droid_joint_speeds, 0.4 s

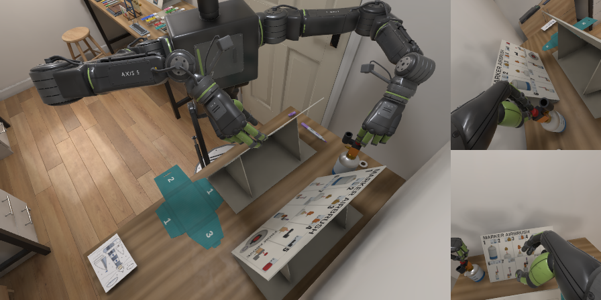R joints 119 43 -97 120 75 -54 107, 459 -15 383, 5 64 -77, 100 -8 0, 40, tips 15 19 124, 24 74 125, 6 74 125, -10 40 66, -21 39 60. L joints 94 71 -91 93 115 -63 -41, 486 322 220, 1 -1 -100, -53 85 -1, 0, tips 14 -39 125, 24 -51 126, 6 -51 125, -10 -40 66, -21 -39 59. Torso joints 434. Base. Camera 814 -165 825, -59 11 -80, 30 95 -9

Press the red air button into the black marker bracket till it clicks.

[0.00, -0.01, 0.00, -0.01, 0.00, 0.00, -0.01, 0.59, 0.000, 0.000, 0.000, 0.000, 0.000, 0.000, 0.000, 0.000, 0.000, 0.000, 0.000, 0.000, 0.000, 0.000, 0.000, -0.05, -0.01, -0.01, -0.02, 0.00, 0.04, -0.03, 1.00, 0.000, -0.017, -0.007, -0.002, 0.005, -0.003, 0.000, 0.008, -0.004, 0.000, 0.000, -0.010, 0.002, -0.001, -0.009, -0.001, 0.000, 0.000, 0.000]
